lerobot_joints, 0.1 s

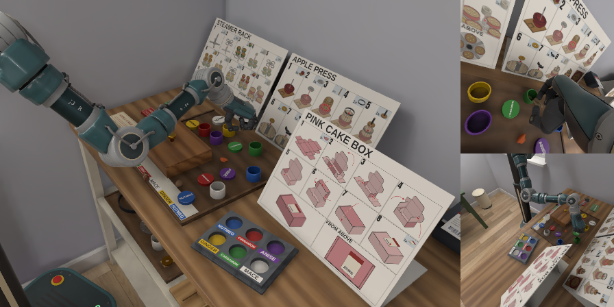R joints 21 32 -1 81 5 -75 43, 579 -448 94, 0 -1 -100, 68 -73 0, 6, tips 18 31 106, 18 61 108, 7 43 67, -9 41 61, -21 40 55. Torso joints 801. Base. Camera -353 -976 812, 68 42 -60, 53 -85 1
{"j1.pos": 20.7, "j2.pos": 31.7, "j3.pos": -0.7, "j4.pos": 81.0, "j5.pos": 4.9, "j6.pos": -75.2, "j7.pos": 43.1, "grip.pos": 6, "thumb_x.pos": 17.5, "thumb_y.pos": 31.5, "thumb_z.pos": 106.1, "index_x.pos": 18.4, "index_y.pos": 60.6, "index_z.pos": 108.4, "middle_x.pos": 6.7, "middle_y.pos": 43.4, "middle_z.pos": 67.4, "ring_x.pos": -9.5, "ring_y.pos": 40.6, "ring_z.pos": 60.5, "little_x.pos": -21.3, "little_y.pos": 40.4, "little_z.pos": 54.5, "t1.pos": 801.3, "forward.pos": 0.0, "left.pos": 0.0, "turn_left.pos": 0.0}

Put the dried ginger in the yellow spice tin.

{"j1.pos": 26.2, "j2.pos": 28.6, "j3.pos": -5.9, "j4.pos": 77.4, "j5.pos": 6.0, "j6.pos": -72.7, "j7.pos": 37.9, "grip.pos": 3, "thumb_x.pos": 17.5, "thumb_y.pos": 32.1, "thumb_z.pos": 105.4, "index_x.pos": 19.0, "index_y.pos": 56.6, "index_z.pos": 106.7, "middle_x.pos": 6.7, "middle_y.pos": 43.9, "middle_z.pos": 66.9, "ring_x.pos": -10.0, "ring_y.pos": 41.2, "ring_z.pos": 59.5, "little_x.pos": -21.0, "little_y.pos": 40.4, "little_z.pos": 54.3, "t1.pos": 801.2, "forward.pos": -0.2, "left.pos": -0.2, "turn_left.pos": 0.0}
